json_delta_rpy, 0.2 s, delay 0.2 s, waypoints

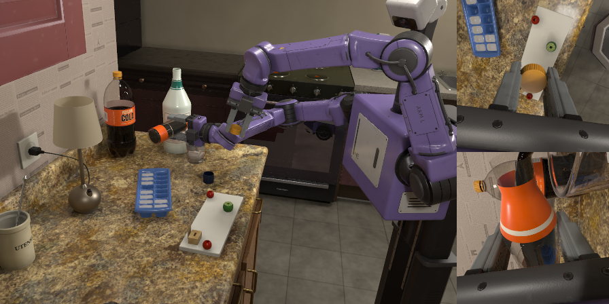R 682 -339 166, 86 -50 -3, -7 -7 -100, 58. L 501 -36 277, 25 -17 -95, -94 18 -28, 31. Base. Camera 636 1035 701, -10 -90 -42, -99 9 5

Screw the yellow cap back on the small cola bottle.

{"right": {"position": {"x": -0.4, "y": -0.5, "z": 3.9}, "rotation": {"roll": 1.9, "pitch": -1.6, "yaw": 0.0}, "grip": 0.57}, "left": {"position": {"x": -0.5, "y": 0.3, "z": 0.3}, "grip": 0.22}, "base": {"forward": 0.2, "left": 0.0, "turn_left": 0.0}}
